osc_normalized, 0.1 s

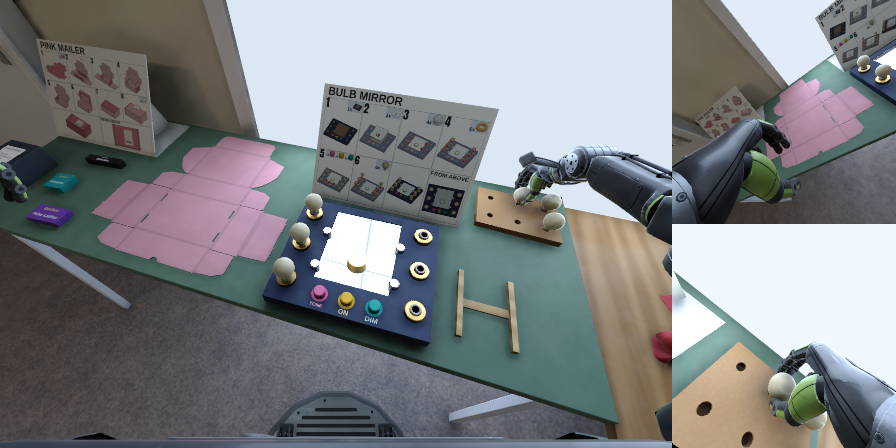R 639 -509 56, 0 0 -100, 97 -24 0, 37, tips 15 22 124, 24 72 125, 7 75 125, -10 40 61, -21 40 55. L 361 483 310, 1 -1 -100, -98 19 -1, 45, tips 15 -16 125, 24 -77 125, 6 -77 125, -10 -40 66, -22 -39 59. Base. Head 0 52. Camera 98 0 612, 62 0 -79, 0 -100 0

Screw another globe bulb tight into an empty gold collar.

[0.000, 0.000, 0.044, 0.000, 0.000, 0.000, 0.54, 0.000, 0.000, 0.000, 0.000, 0.000, 0.000, 0.000, 0.000, 0.000, 0.000, 0.000, 0.000, 0.000, 0.000, 0.000, 0.000, 0.000, 0.000, 0.000, 0.000, 0.000, 0.06, 0.000, 0.000, 0.000, 0.000, 0.000, 0.000, 0.000, 0.000, 0.000, 0.000, 0.000, 0.000, 0.000, 0.000, 0.000, 0.000, 0.000, 0.000, 0.000, 0.000]
